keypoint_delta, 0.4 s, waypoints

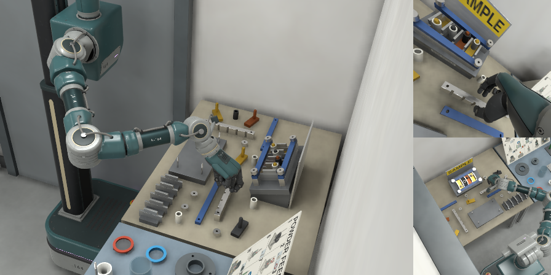R 119 1108 1149, 0 100 0, 92 0 -39, 29, tips 15 24 124, 24 68 125, 6 68 125, -10 40 66, -21 39 59. Base. Camera 1170, 3 63 78, 100 -5 0

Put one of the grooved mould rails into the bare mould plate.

R500507500498501501506500497t500500500i500501501m500501501r500500500l500500499 B500500500
